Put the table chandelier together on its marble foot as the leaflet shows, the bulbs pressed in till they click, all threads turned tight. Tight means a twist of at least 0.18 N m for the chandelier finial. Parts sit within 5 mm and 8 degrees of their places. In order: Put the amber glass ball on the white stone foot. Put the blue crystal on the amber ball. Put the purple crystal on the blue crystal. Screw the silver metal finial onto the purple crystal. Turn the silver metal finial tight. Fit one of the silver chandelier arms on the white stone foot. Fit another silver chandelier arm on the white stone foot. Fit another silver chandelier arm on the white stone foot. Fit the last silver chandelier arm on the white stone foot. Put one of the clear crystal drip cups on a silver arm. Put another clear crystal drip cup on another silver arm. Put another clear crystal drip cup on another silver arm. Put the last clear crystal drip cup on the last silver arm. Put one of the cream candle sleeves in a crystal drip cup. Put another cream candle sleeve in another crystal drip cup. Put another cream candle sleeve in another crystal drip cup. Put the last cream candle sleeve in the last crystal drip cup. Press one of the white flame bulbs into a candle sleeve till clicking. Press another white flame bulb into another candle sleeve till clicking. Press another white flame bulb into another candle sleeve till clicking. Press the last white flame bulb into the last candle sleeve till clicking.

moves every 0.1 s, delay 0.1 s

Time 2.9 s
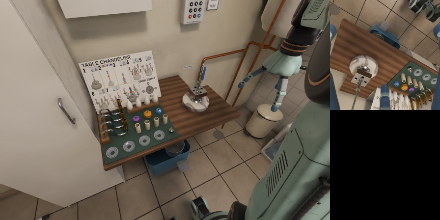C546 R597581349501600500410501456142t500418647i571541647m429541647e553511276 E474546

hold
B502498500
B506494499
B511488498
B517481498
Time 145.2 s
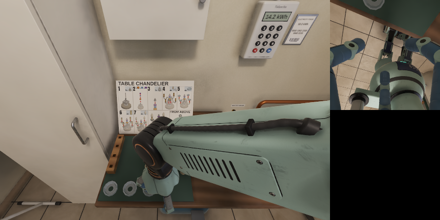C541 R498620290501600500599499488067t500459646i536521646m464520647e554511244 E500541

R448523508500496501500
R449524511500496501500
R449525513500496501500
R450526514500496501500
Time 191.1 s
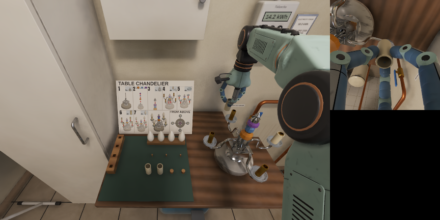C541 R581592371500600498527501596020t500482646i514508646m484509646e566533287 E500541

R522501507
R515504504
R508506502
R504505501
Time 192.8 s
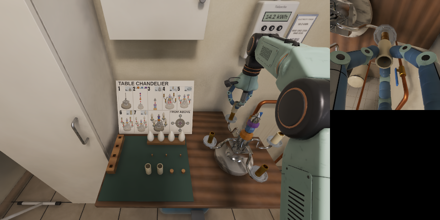C541 R589600374499600497527503596020t500482646i515508646m484509646e570538291 E500541

hold
hold
R500512500
R500524500
R500529500
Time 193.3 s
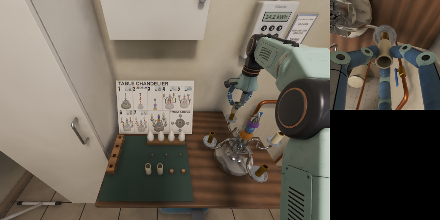C541 R589603374499600497526503596020t500482646i515508646m484509646e570538292 E500541

R500526499500500500500t500508497i490494495m509495496
R500516499t500503499i497498499m503498499
Rt500499500i501501500m499501500
Rt500497500i503502500m497502500
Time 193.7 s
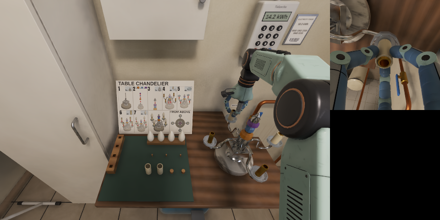C541 R589612373499600497526503596021t500481646i515508646m484509646e570538292 E500541

Rt500495500i504502500m496502500
hold
Ri504502500
Rt500498500i503502500m498501500
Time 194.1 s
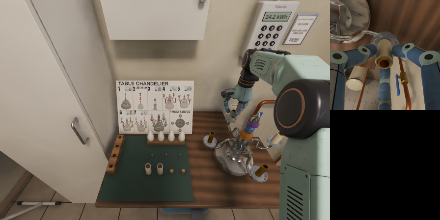C541 R589612373499600497526503596030t500476646i519511646m480511646e570538292 E500541

R500498500
R500489501i502501500
R499479501t500498500i502501500m498501500
R492474499
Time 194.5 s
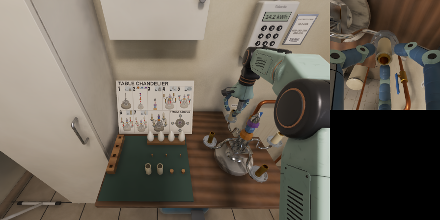C541 R589607374499600497526503596034t500475646i522512646m478512646e570538292 E500541

R481475496
R467483492
R456494488
R451502485
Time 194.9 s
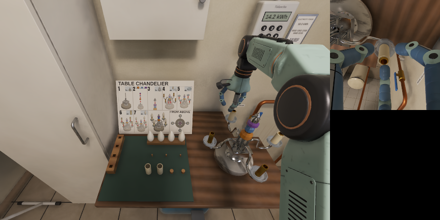C541 R576600370499600497526503596037t500473646i523513646m477513646e564533287 E500541

R451507482500500500500
R453510481
R454512479
R455513478
